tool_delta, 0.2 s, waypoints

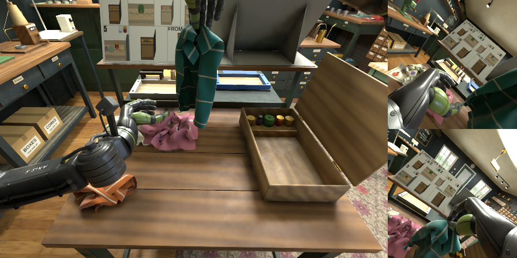R 5 72 429, 1 90 43, 1 -43 90, 0, tips 16 44 124, 22 55 125, 3 51 124, -13 49 122, -28 50 109. L -96 280 414, 70 21 69, 70 1 -71, 45, tips 15 -17 124, 21 -77 125, 4 -77 125, -13 -78 122, -28 -79 109. Base. Head 0 40. Camera 538, 1 65 76, 100 -1 0

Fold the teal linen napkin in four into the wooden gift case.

R500500500t503528485i498484493m501493496r500501499l500500500 L500500500500500500499t500500500l500500500 B500500500
